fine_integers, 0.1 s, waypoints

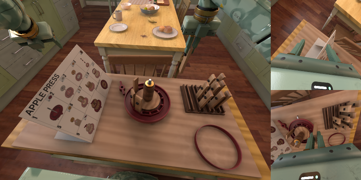R 613 -167 328, 1 0 -100, 3 -100 0, 11. L 557 424 334, 52 24 -82, 43 -90 1, 72. Base. Head 7 52. Camera 161 9 597, 62 7 -78, 12 -99 0
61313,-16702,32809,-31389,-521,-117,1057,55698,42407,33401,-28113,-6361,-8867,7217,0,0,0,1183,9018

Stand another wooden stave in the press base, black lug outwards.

57667,-7482,36389,-31432,-1021,-70,0,55711,42346,33452,-28132,-6305,-8860,7217,5,-2,-1,1146,9014
